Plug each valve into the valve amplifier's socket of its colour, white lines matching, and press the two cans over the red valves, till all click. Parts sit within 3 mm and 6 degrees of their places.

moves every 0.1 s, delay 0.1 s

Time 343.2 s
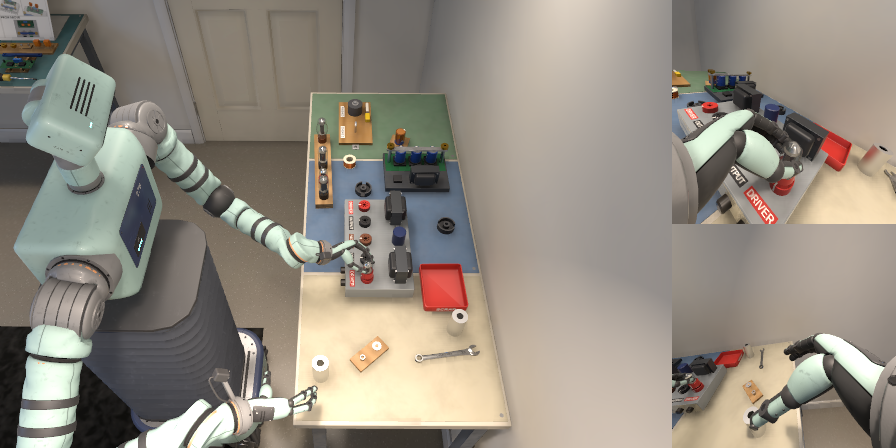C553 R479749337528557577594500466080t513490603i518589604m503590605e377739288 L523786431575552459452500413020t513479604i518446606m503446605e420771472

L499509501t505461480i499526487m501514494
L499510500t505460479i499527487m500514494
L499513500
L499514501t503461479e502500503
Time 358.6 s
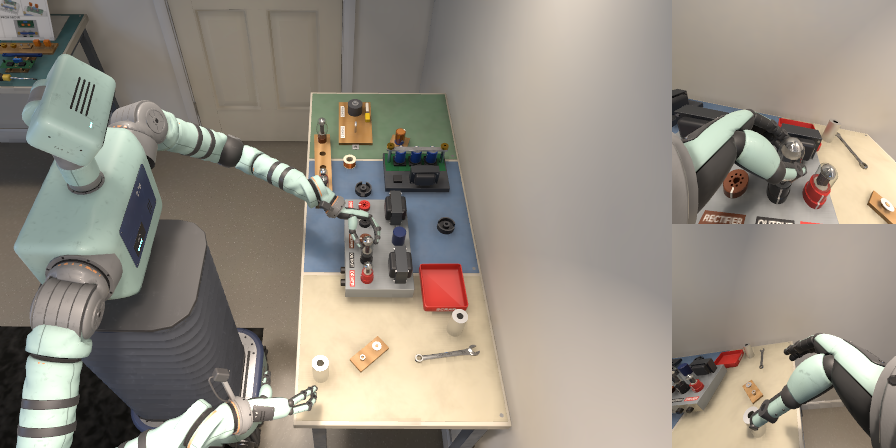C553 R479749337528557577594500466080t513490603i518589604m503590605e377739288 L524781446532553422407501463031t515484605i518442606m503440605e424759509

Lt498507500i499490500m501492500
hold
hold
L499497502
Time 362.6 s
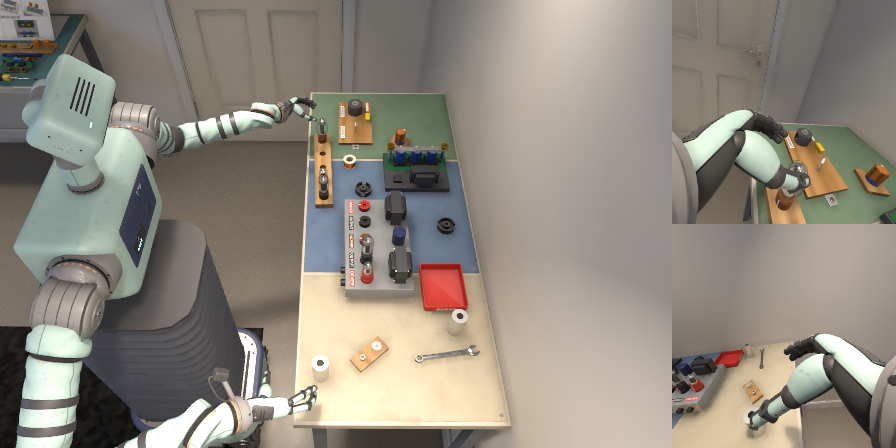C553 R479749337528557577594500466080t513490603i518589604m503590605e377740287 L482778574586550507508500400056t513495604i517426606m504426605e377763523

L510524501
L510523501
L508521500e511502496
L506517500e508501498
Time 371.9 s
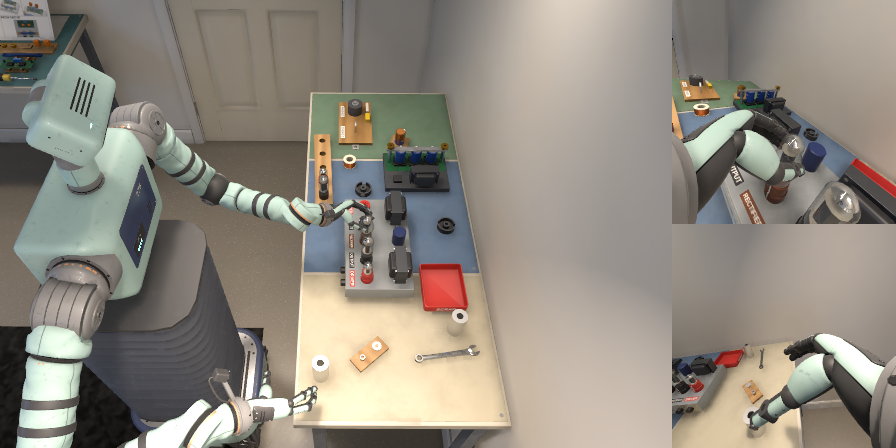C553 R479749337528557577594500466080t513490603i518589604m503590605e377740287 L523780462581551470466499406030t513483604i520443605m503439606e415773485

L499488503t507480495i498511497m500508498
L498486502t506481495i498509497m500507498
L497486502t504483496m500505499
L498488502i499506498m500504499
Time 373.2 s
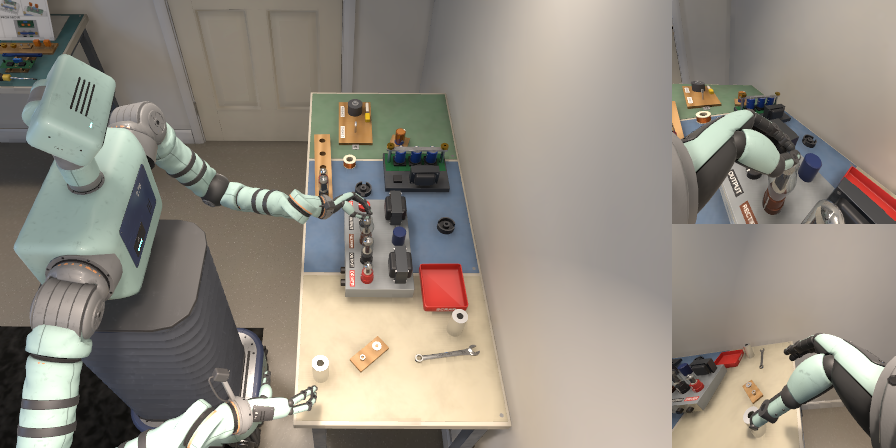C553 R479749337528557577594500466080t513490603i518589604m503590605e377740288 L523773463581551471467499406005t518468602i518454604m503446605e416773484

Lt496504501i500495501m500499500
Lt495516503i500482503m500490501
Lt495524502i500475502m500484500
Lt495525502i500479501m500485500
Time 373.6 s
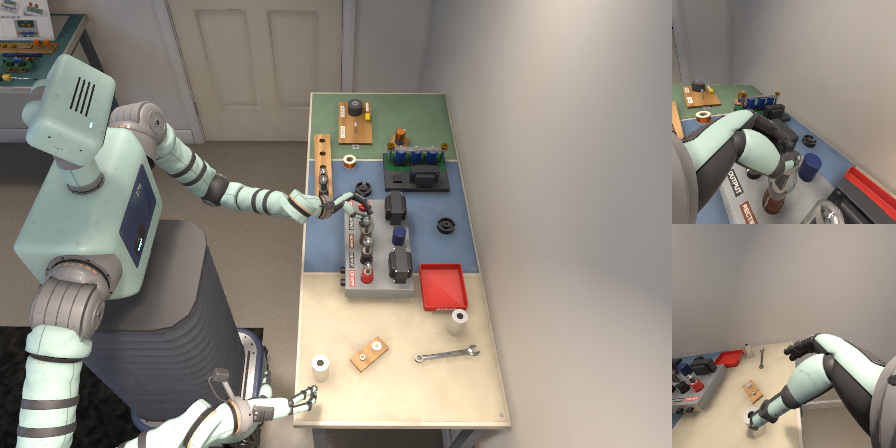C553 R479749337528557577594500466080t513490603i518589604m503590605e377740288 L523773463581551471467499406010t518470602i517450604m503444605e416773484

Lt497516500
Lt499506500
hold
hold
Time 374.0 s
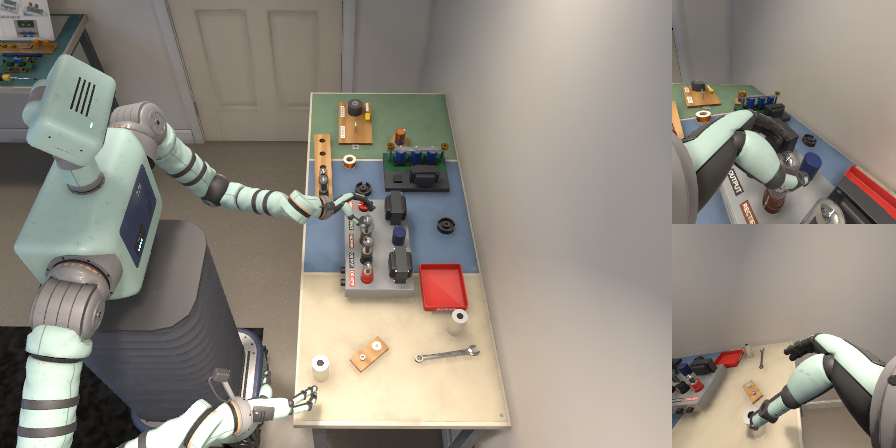C553 R479749337528557577594500466080t513490603i518589604m503590605e377740287 L523773462581551471466499406051t513493604i518429605m503429605e416773484

Lt500499500
hold
L499505500
L499509501
L499512501e498500504
L498514500e498500505
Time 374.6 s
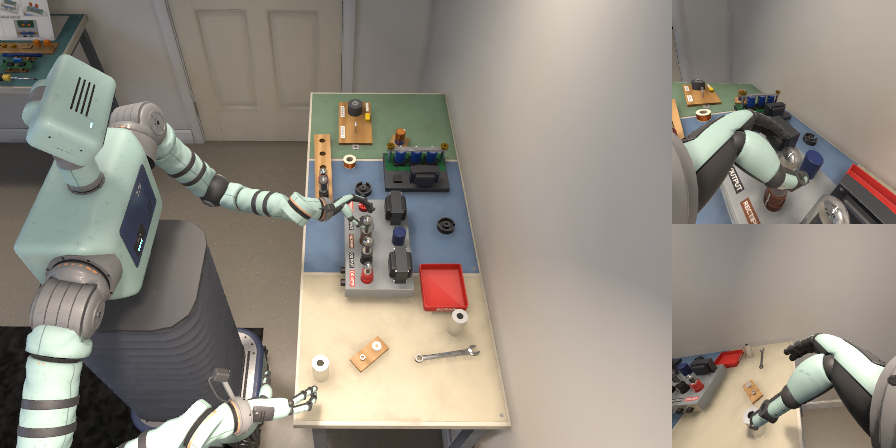C553 R479749337528557577594500466080t513490603i518589604m503590605e377740287 L523775463581551471467499406051t513492604i518429605m503429605e415773484

L498515500
L499514500
L499513500
L499512500
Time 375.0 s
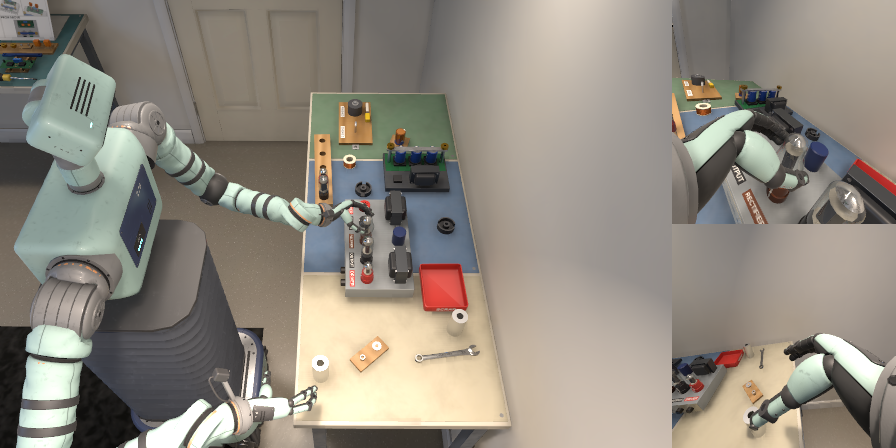C553 R479749337528557577594500466080t513490603i518589604m503590605e377740288 L522781462581551471467499406051t513492604i518429605m503429605e414773485

L499508500
hold
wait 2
Lt500494500i500505500m500505500
hold
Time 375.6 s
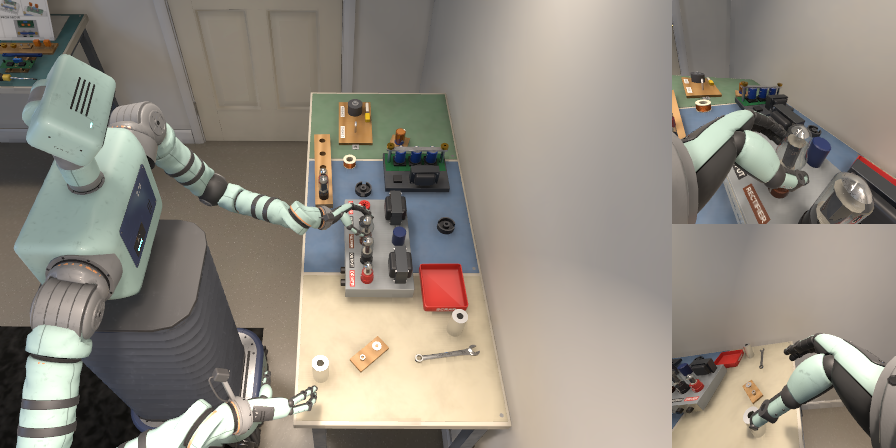C553 R479749337528557577594500466080t513490603i518589604m503590605e377740288 L522784462581551471467499406051t513492604i518429605m503429605e413774485

Li500505500m500505500
Lt500496500i500505500m500505500
Lt500501500i500505500m500505500
Li500505500m500505500
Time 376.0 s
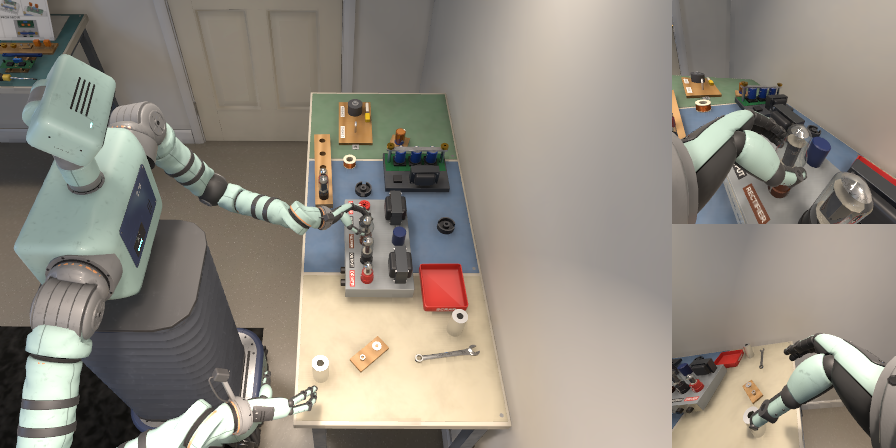C553 R479749337528557577594500466080t513490603i518589604m503590605e377740288 L522784462581551471466499406039t513488604i517436605m503436605e413774485

Li500501500m500505500
Lm500505500
Lt500495500i500504500m500501500
Lt501485498i500510498m500504498
Lt502476495i500515496m500507497
Lt502475494i500516495m500508497
L499499500t502475494i499517495m501510497
L499497500
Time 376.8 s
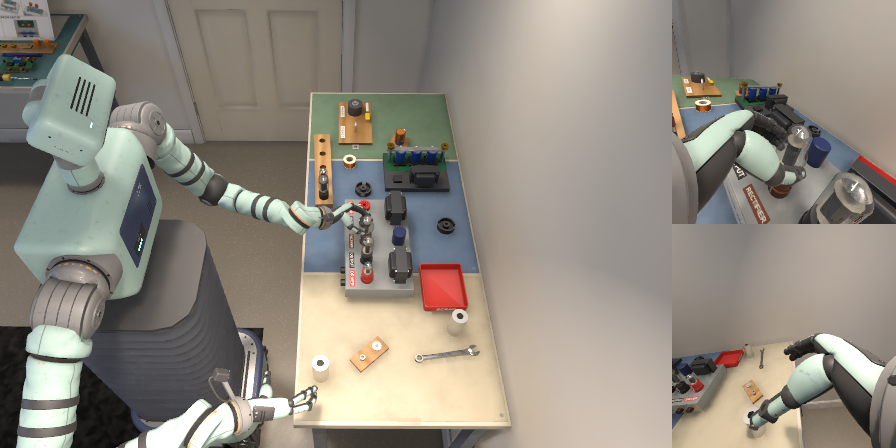C553 R479749337527557577594500466080t513490603i518589604m503590605e377740288 L522784462581551471467499406034t512486604i518439605m503440605e413774485

L499497500
L499497500
hold
hold
Lt504481496i500513497m500507498
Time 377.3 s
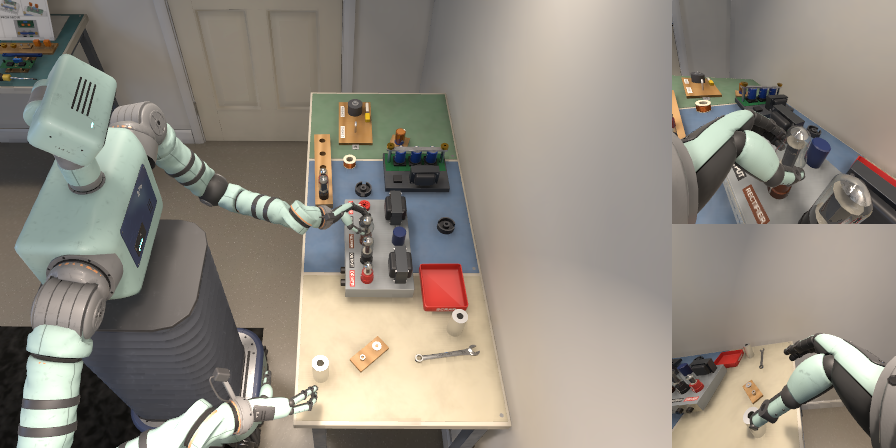C553 R480749337527558577594500466080t513490603i518589604m503590605e377740287 L523783462581551471467499406034t511486604i517439605m503440605e413774484

Lt501493499i500504499m500502499
Lt500501500i500499500m500499500
Lt500501500i500499500
Lt501502500i500498500m500499500
Lt501502500i500498500m500498500
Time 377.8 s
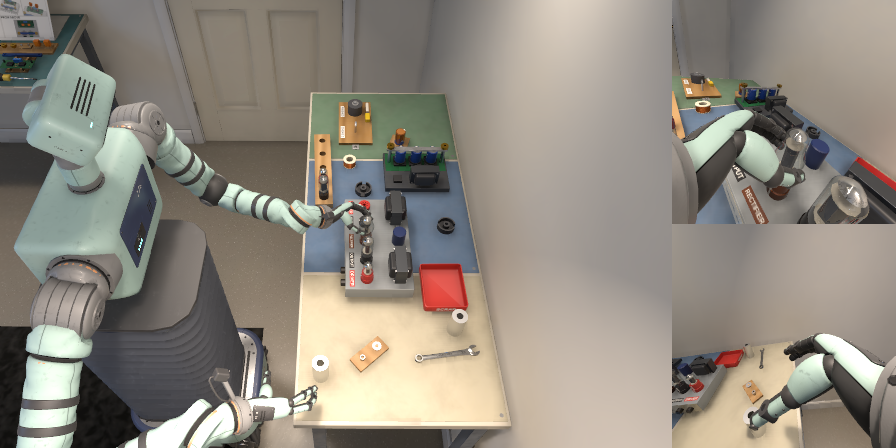C553 R479749337527557577594500466080t513490603i518589604m503590605e377739288 L523783462581551471467499406038t510488604i517438605m503438605e414774484

Lt501505500i500494500m500494500
Lt501508500i500490500m501488499
Lt502506500m500491500
Lt501503500i501495500
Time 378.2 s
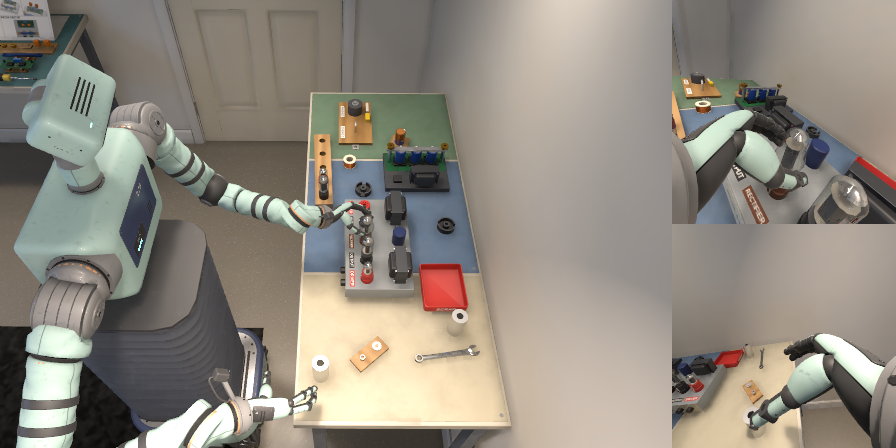C553 R479749337528557577594500466080t513490603i518589604m503590605e377740288 L522783462581551471466499406052t511494604i517430605m503429605e414774484

Lt501500500m500499500
hold
L499500501
L496494502
L493487503
L491482504
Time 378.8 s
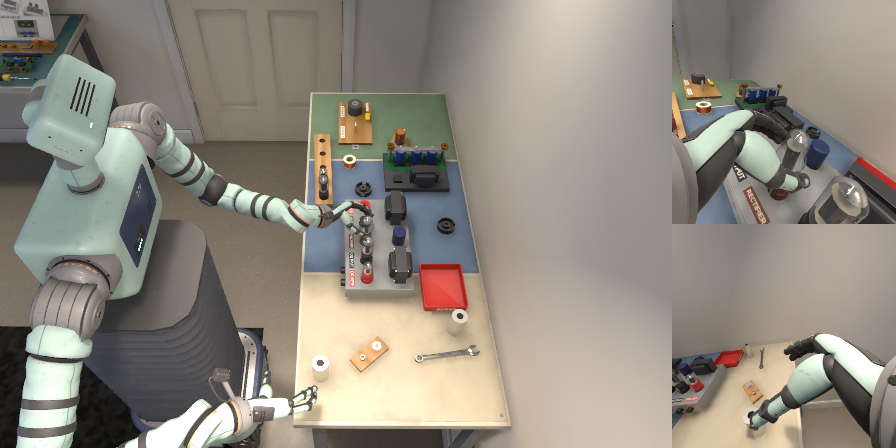C553 R479749337527557577594500466080t513490603i518589604m503590605e377740288 L522782462581551471466499406056t512495604i518427605m503427605e413774485

L491478504e497501503
L490474505500501500500e499500505
L490472507500502500500e499500506
L490466512500505500500e500498512
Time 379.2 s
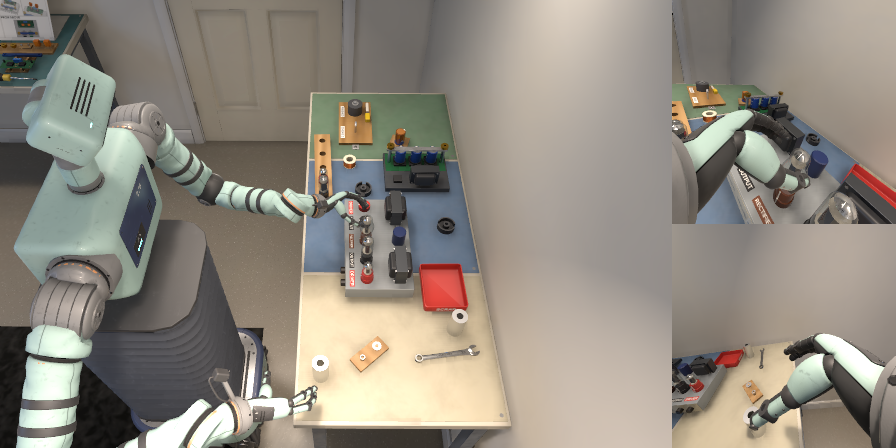C553 R479749337528557577594500466080t513490603i518589604m503590605e377740287 L518773464581551470466499406056t512495604i518427605m503427605e411774486

L490460517500509499500e502495520
L490456520500511499500e504492525
L490455522500512500500e507489528
L490456525500513500500e507486531
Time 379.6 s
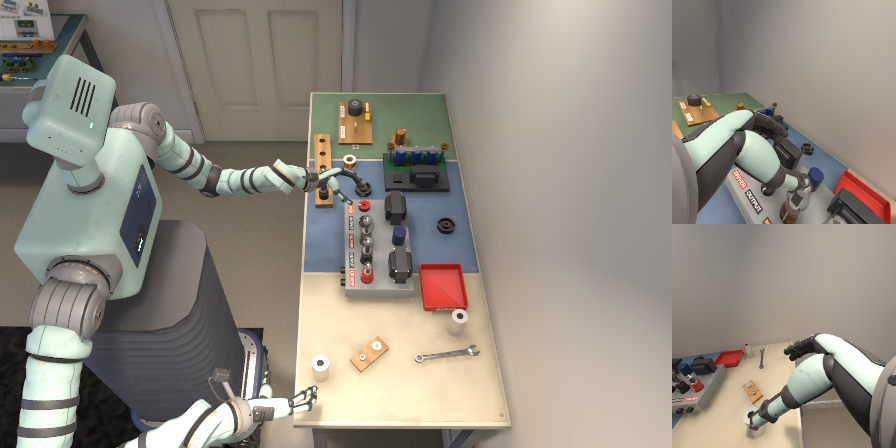C553 R479749337528557577594500466080t513490603i518589604m503590605e377740287 L513754470577551461455499411056t512495604i518427605m503427605e412772494

L489458528500514499500e505483535
L486464533499515499500e498481541
L483472538499515500500e488479545
L480487542500515500500e474482543
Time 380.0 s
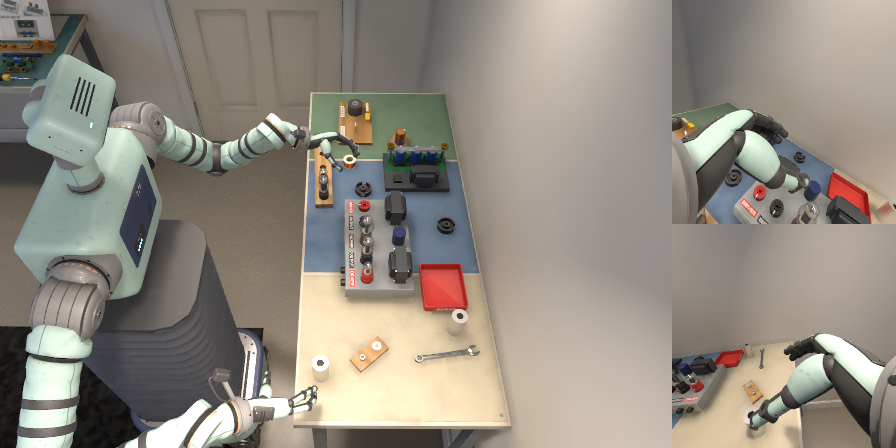C553 R479749337527557577594500466080t513490603i518589604m503590605e377740288 L508736482567551445437499422056t512495604i518427605m503427605e413765509

L479503543500515500500e462488535
L481521539500515500500
L485534533499514499500
L488543528499513499500e470505501
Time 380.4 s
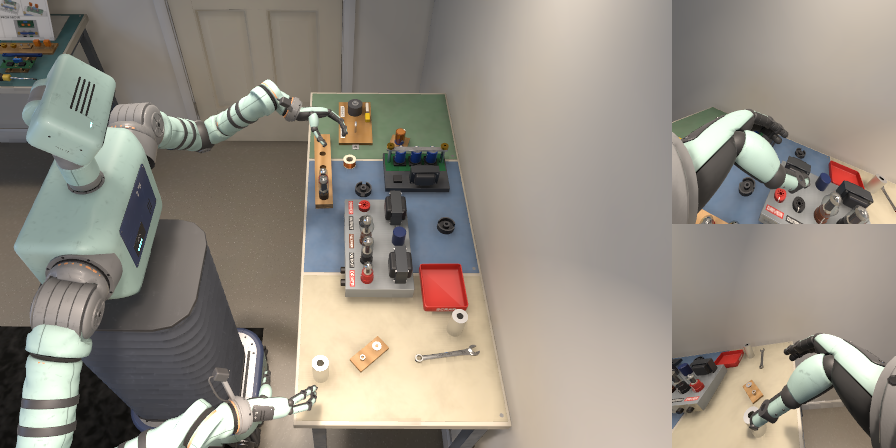C553 R479749337528557577594500466080t513490603i518589604m503590605e377739288 L499736500552551432421499439056t512495604i518427605m503427605e399759524

L490547523500513500500e479506497
L492549519500513500500e487506495
L493550517500513500500e495506494
L493549517501513500500e501505493
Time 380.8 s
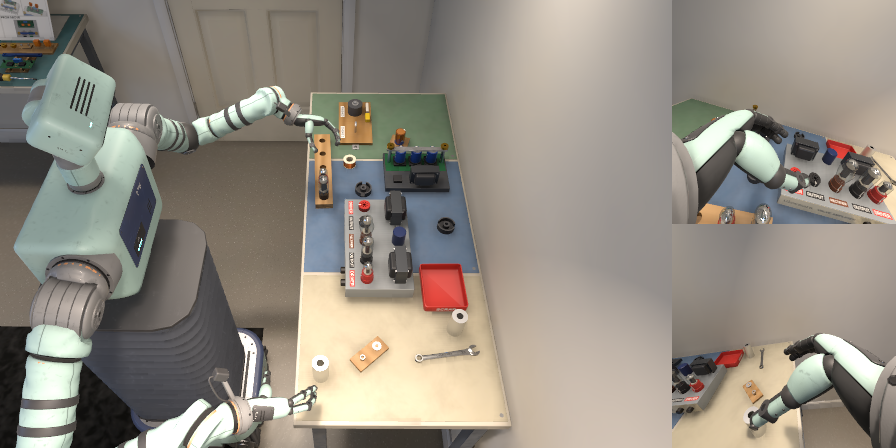C553 R479749337528557577594500466080t513490603i518589604m503590605e377740288 L494753510540550423411499454056t512495604i518427605m503427605e388762524

L493546515501512499500
L495535511501509499500
L497524508501506500500
L498512504
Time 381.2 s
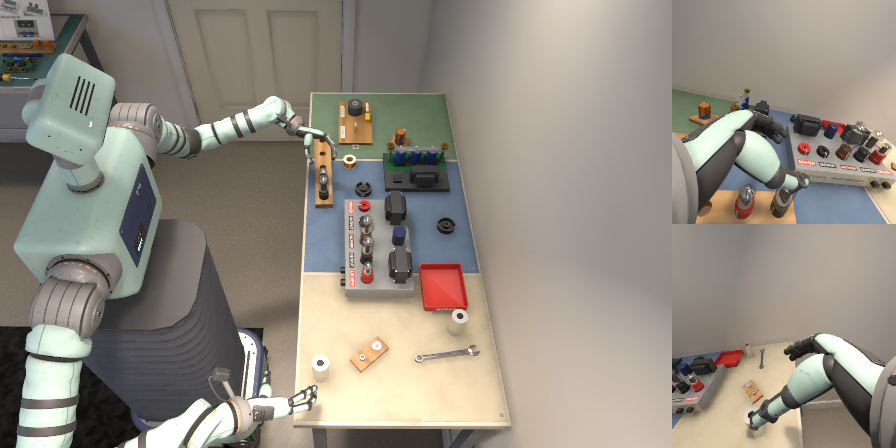C553 R479749337528557577594500466080t513490603i518589604m503590605e377739288 L491773516526549417404500471056t512495604i518427605m503427605e390764521

L499504501
hold
hold
L500507497t500497500i500503500m500503500
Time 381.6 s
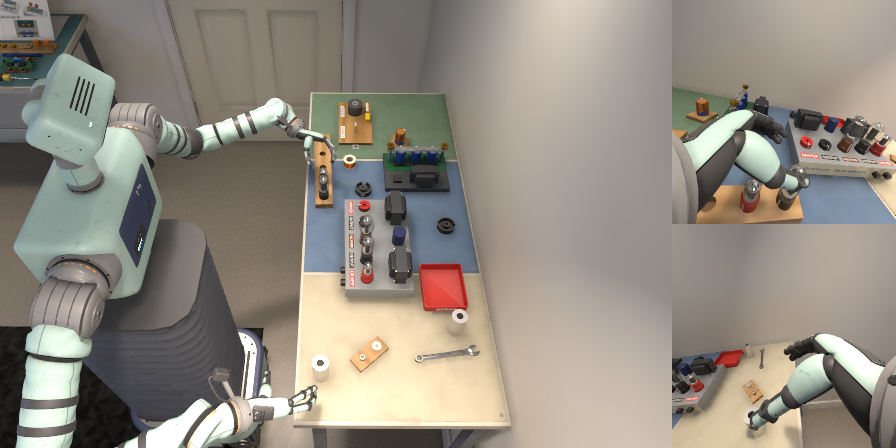C553 R479749337528557577594500466080t513490603i518589604m503590605e377739288 L490777518522550416403500474056t512495604i518427605m503427605e391764521

L501513494500501500500t500496500i500502500m500501500
L501519491t501488500i500507500m500504500
L502523490t500499500i500501500m500501500
L502523490t501491500i500507500m500505500
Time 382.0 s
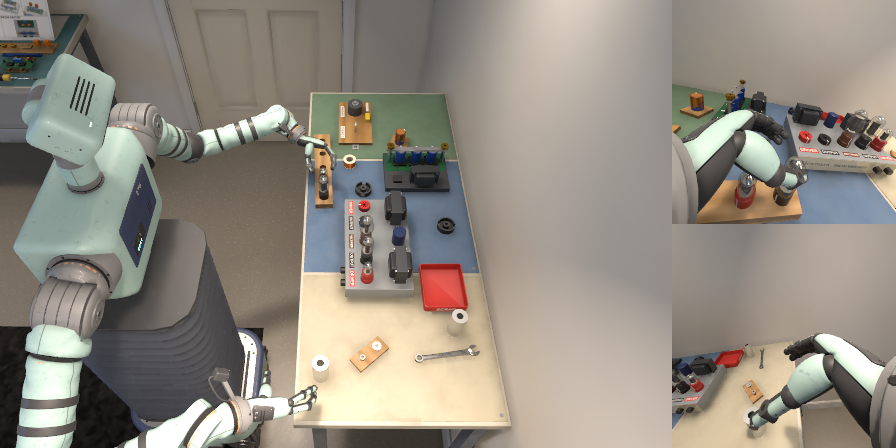C553 R479749337528557577594500466080t513490603i518589604m503590605e377739288 L491784515522550416403500475045t513488604i518431605m503429605e392766518

L501521491t500503500i500499500m500501500
L501516494
L501511496
L500506498
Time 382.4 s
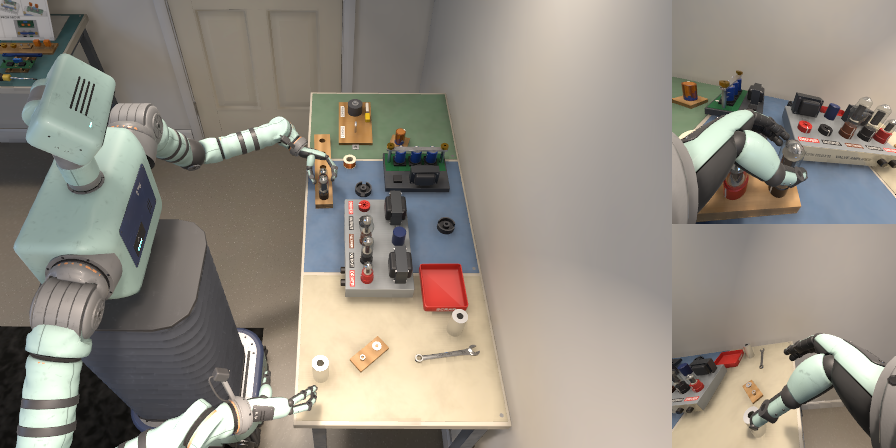C553 R479749337528557577594500466080t513490603i518589604m503590605e377739288 L491791512522550416403500475044t513488605i518432605m503431605e393768514

hold
hold
Lt500497500i500503500m500503500
Lt500495500i500505500m500505500
L500501500t500495500i500505500m500505500
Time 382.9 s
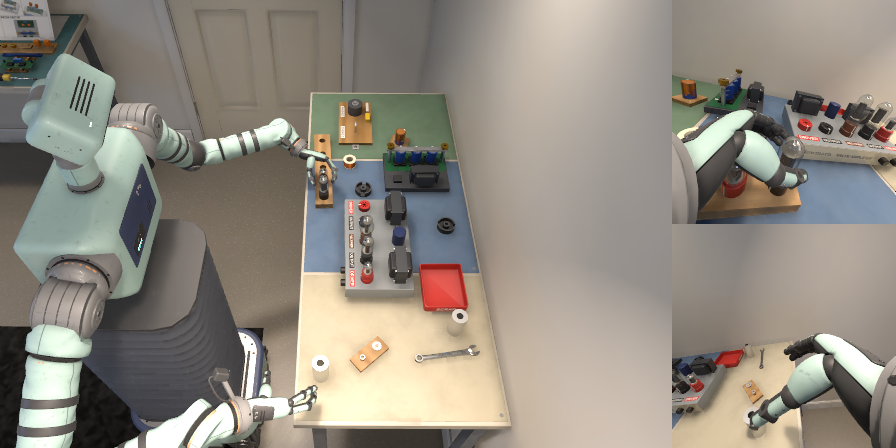C553 R479749337528557577594500466080t513490603i518589604m503590605e377739288 L491792511522550416403500475044t513489605i518432605m503432605e393769514

Lt500495500i500505500m500505500
Lt500496500i500505500m500505500
Lt500496500i500505500m500505500
Lt500496500i500505500m500505500
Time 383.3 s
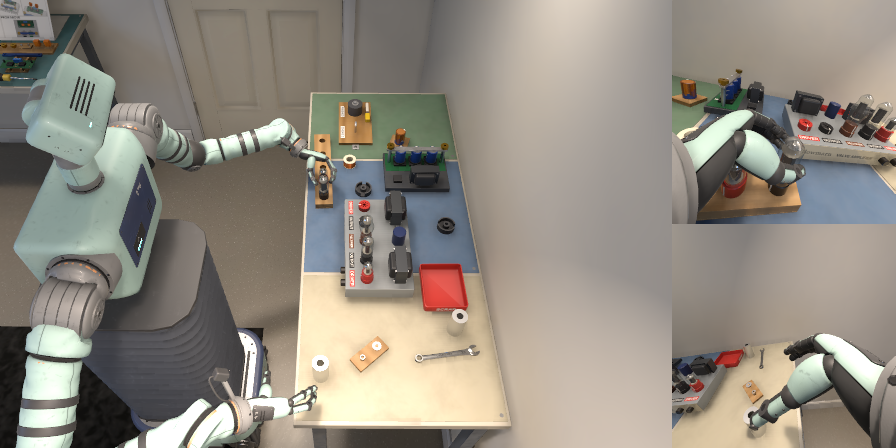C553 R479749337528557577594500466080t513490603i518589604m503590605e377739288 L492792511522550416403500475034t513484605i518438605m504438605e393769514

Lt500496500i500505500m500505500
Lt500501500i500505500m500505500
Lt500496499i500502499m500501499
Lt500490498i500504499m500501499
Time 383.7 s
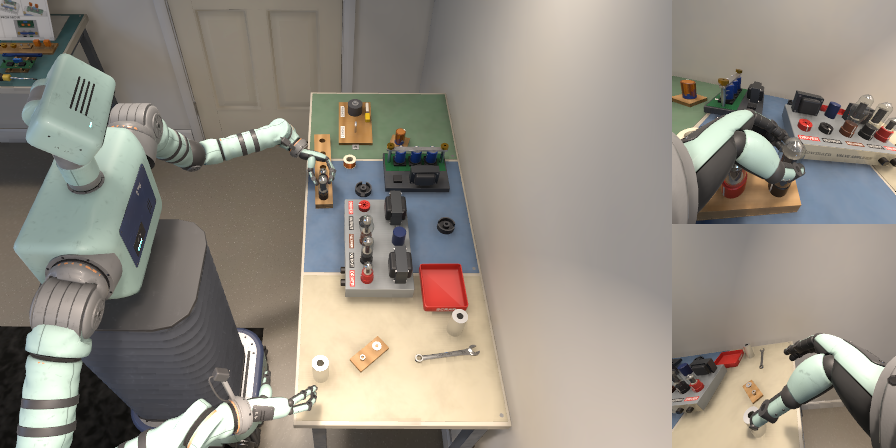C553 R479749337528557577594500466080t513490603i518589604m503590605e377739288 L492792511522550416403500475028t513484605i518443606m504443606e393769514

Lt501483496i499507498m500502499
L499500500i499508498m500504499
L499492500t501485496i499510497m500506498
L501482499
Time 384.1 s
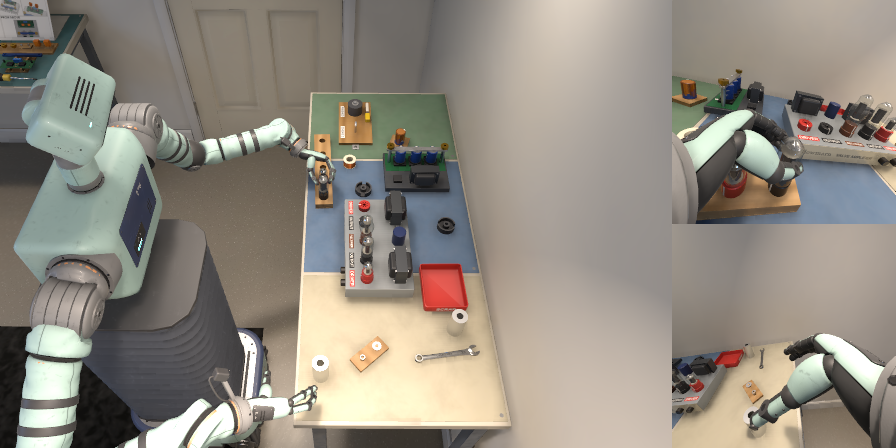C553 R479749337528557577594500466080t513490603i518589604m503590605e377739288 L491792511522550416403500475026t513480604i517442605m503442605e393769514

L503476496500496500500
L506473492500491500500e492502499
L510474486500486500500e493506493
L513477482499483500500e495509488
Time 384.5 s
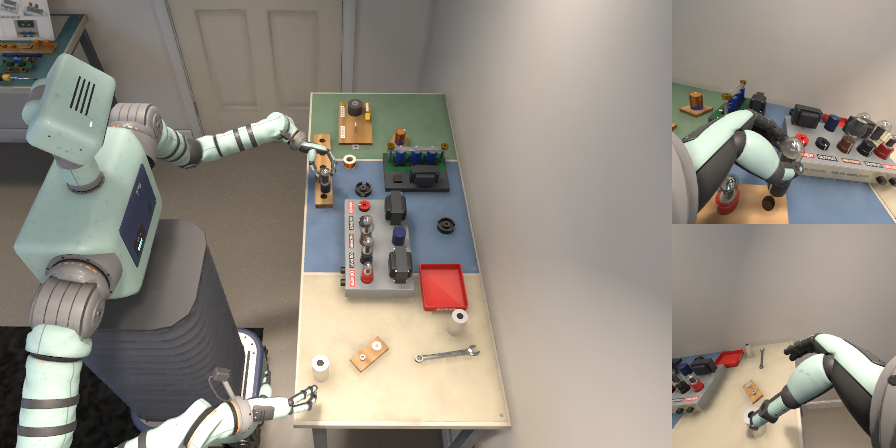C553 R479749337528557577594500466080t513490603i518589604m503590605e377739288 L494781509529550419406500466025t513481604i517443605m503442605e390768515

L515479481499481500500e500511481
L516481480500481500500e506513473
L517485478500481499500
L518490477500481499500
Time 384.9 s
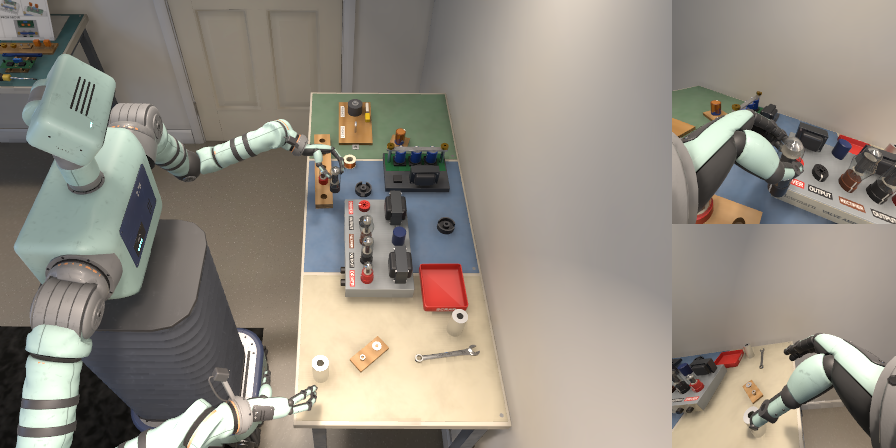C553 R479749337528558577594500466080t513490603i518589604m503590605e377739287 L502771500551550430419500441025t513481604i517443605m503442605e391773507

L520495476500480500500e518511456
L522499475500480501500e519506459
L522501474500481500500e520503460
L522502474500481500500e520500460
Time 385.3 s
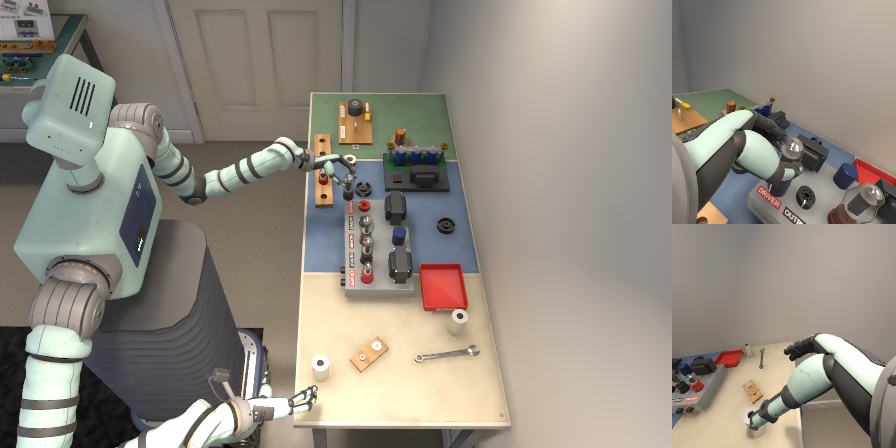C553 R479749337528557577594500466080t513490603i518589604m503590605e377739288 L512769490569550448440499420025t513481604i517443605m503442605e398778488

L522502474501481500500e522497463
L521503475501482500500e521494469
L515509482500487500500e514496483
L508513490500493500500e506498497
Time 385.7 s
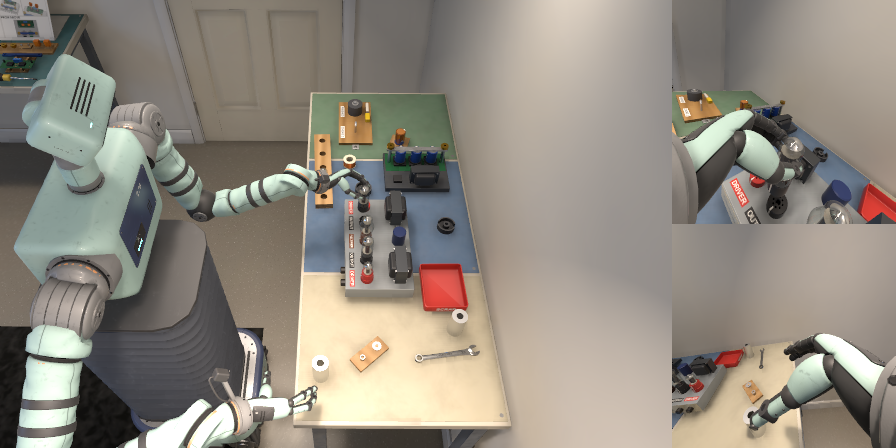C553 R479749337528557577594500466080t513490603i518589604m503590605e377740288 L521769481580549466461500408025t513481604i517443605m503442605e407777473

L502510497e502499501
Le501500501
L499502501
hold
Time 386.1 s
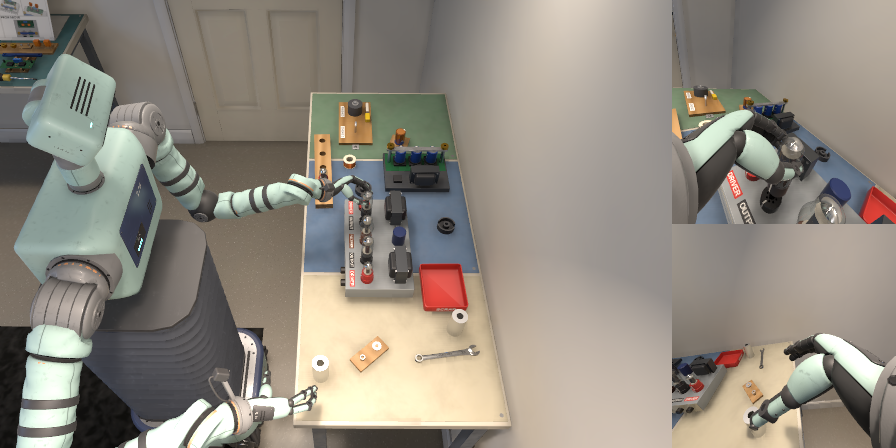C553 R479749337528557577594500466080t513490603i518589604m503590605e377740288 L523773478582549471467500406025t513481604i517443605m503442605e409776472

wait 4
L499501501
L499501501500499500500
hold
hold
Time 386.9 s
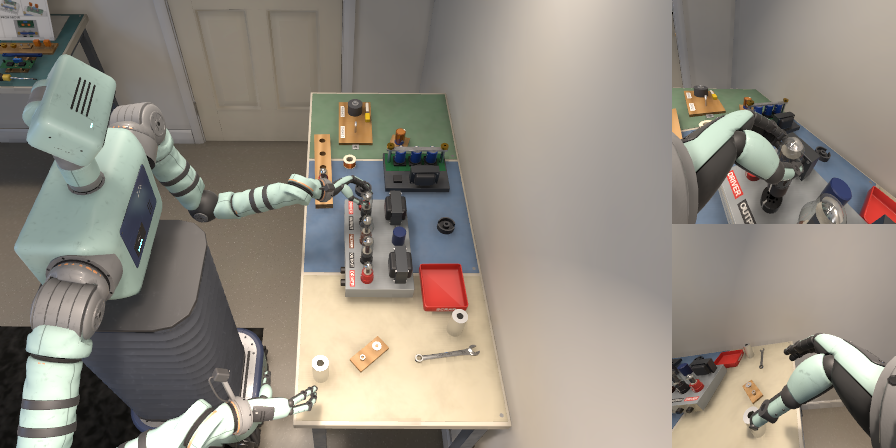C553 R479749337528557577594500466080t513490603i518589604m503590605e377740287 L523773478582550471467500406025t513481604i517443605m503442605e409776472

L499504501501500500500e499500506
L499509502e498500511
L499511501501501500500e497501510
L499511501e498501509
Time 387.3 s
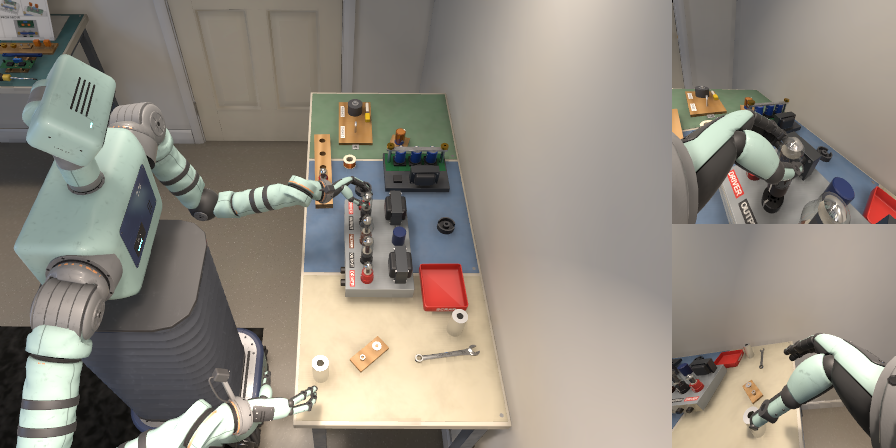C553 R479749337528557577594500466080t513490603i518589604m503590605e377739288 L523775479582550473468501405025t513481604i517443605m503442605e409776474

L499510501e498501509
L499509500e499500508
L499506500e500500505
hold
